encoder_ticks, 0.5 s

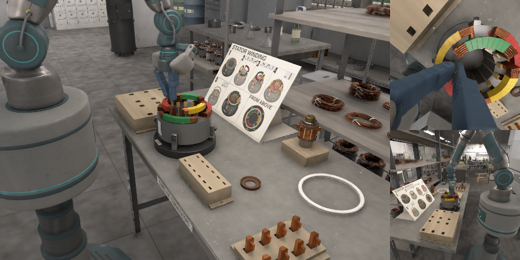R joints 27 25 128 -2 26 144, 400 -196 169, 1 -2 -100, 18 -98 2, 3. Torso joints 256. Base. Camera -292 -941 567, 65 60 -46, 68 -74 0
2360,2331,3506,2027,2344,3682,3,256,0,0,2048

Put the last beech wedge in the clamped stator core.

2365,2311,3499,2031,2372,3670,18,256,0,0,2048
